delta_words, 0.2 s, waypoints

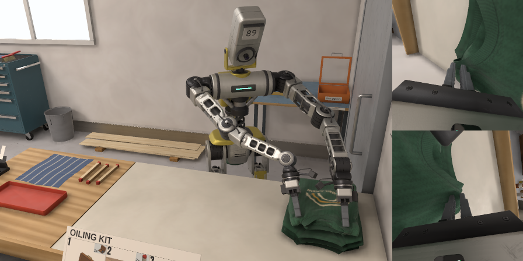R 352 825 1068, 9 77 -63, -31 -58 -76, 12. L 506 828 1006, -5 81 -59, 30 57 76, 12. Base. Camera 1729, -2 40 92, 100 4 0

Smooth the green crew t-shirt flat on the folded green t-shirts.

R down 1 tipaway 0 L right 1 down 2 tipaway 0 B499500500
